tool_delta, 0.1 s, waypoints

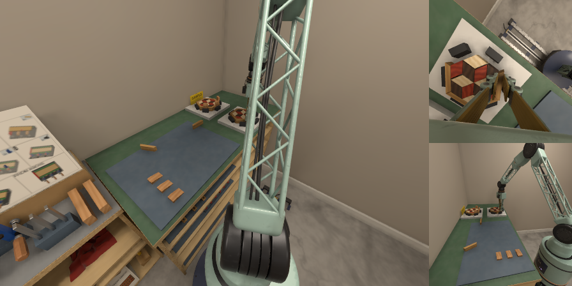R 232 518 870, 0 100 0, -15 0 -99, 15. Base. Head -52 41. Camera 601, 0 66 75, 100 0 0

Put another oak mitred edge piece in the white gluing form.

R500500499500500499510 B500499500 E504502
